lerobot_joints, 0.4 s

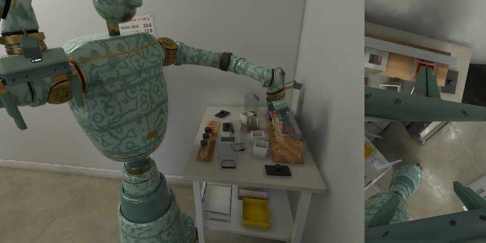R joints -36 99 84 132 -119 156 173, 250 -341 456, 0 0 -100, 0 -100 0, 110. L joints 66 55 -69 91 81 -89 86, 559 378 163, 35 14 -93, 40 -92 1, 1. Torso joints 388. Base. Camera 730 -490 610, -58 68 -45, 79 61 -10
{"right_j1.pos": -35.6, "right_j2.pos": 98.6, "right_j3.pos": 84.5, "right_j4.pos": 132.2, "right_j5.pos": -119.2, "right_j6.pos": 155.7, "right_j7.pos": 172.7, "right_grip.pos": 100, "left_j1.pos": 65.8, "left_j2.pos": 55.0, "left_j3.pos": -68.9, "left_j4.pos": 90.6, "left_j5.pos": 81.5, "left_j6.pos": -89.3, "left_j7.pos": 85.9, "left_grip.pos": 1, "t1.pos": 387.8, "forward.pos": 0.0, "left.pos": 0.0, "turn_left.pos": 0.0}

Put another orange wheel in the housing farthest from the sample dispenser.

{"right_j1.pos": -35.6, "right_j2.pos": 98.6, "right_j3.pos": 84.5, "right_j4.pos": 132.2, "right_j5.pos": -119.2, "right_j6.pos": 155.7, "right_j7.pos": 172.7, "right_grip.pos": 100, "left_j1.pos": 65.9, "left_j2.pos": 54.9, "left_j3.pos": -68.8, "left_j4.pos": 90.5, "left_j5.pos": 81.6, "left_j6.pos": -89.4, "left_j7.pos": 85.8, "left_grip.pos": 14, "t1.pos": 387.8, "forward.pos": -0.1, "left.pos": -0.1, "turn_left.pos": 0.0}
